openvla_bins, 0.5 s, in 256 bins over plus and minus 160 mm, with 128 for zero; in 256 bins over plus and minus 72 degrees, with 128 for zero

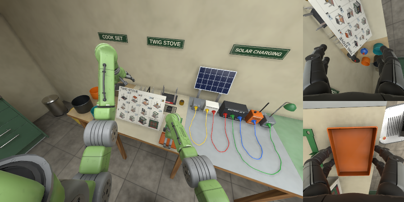R 134 301 853, 0 74 68, -34 63 -69, 99, tips 18 -58 147, 18 58 146, -18 58 146, -18 -58 146. L -181 -97 677, 1 35 94, -75 62 -23, 126, tips 18 74 147, 18 -74 147, -18 -74 147, -18 74 147. Base. Camera 814, 0 -74 -67

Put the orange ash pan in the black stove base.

128 128 128 128 128 128 159 128 136 129 128 112 129 128 112 129 128 144 129 128 128 128 128 128 128 255 128 128 128 128 128 128 128 128 128 128 128 128 128 128 128
